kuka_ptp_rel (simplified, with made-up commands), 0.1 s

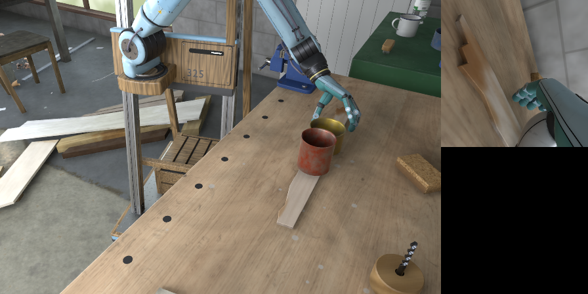R joints -74 37 18 110 71 -41 -92, 364 580 16, 55 0 -83, 13 99 9, 87, tips 13 -8 123, 21 94 126, 4 94 125, -12 95 122, -27 96 107. Torso joints 569. Camera 1282 486 578, -78 -21 -60, -26 97 0

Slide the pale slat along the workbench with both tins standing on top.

PTP_REL {A1 0.02, A2 -0.11, A3 0.01, A4 0.02, A5 0.11, A6 0.04, A7 -0.11}
GRIP(71.7)
SET_thumb({thumb_x 0.2, thumb_y 1.5, thumb_z 0.0})
